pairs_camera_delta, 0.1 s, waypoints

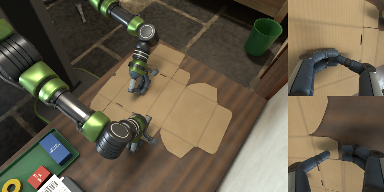R -10 149 761, 15 41 90, -51 81 -28, 25, tips 0 -22 130, 12 21 130, -12 21 130. L -18 -11 866, 2 84 54, -58 45 -68, 0, tips 0 6 127, 12 -3 130, -12 -1 127. Base. Camera 745, 1 -52 -86

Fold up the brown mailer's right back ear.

R: position x=+4 y=+4 z=+14 rotation rx=+0.1 ry=+0.0 rz=+0.1 grip=-1 thumb thumb_x=+0 thumb_y=+0 thumb_z=+0 index index_x=+0 index_y=-1 index_z=-1 middle middle_x=+0 middle_y=-1 middle_z=-1 | L: position x=-3 y=+7 z=+11 rotation rx=-0.5 ry=-0.1 rz=+0.4 thumb thumb_x=+0 thumb_y=+1 thumb_z=+1 index index_x=+0 index_y=+0 index_z=+0 middle middle_x=+0 middle_y=-5 middle_z=+4 | base forward=+0 left=+0 turn_left=+0.0
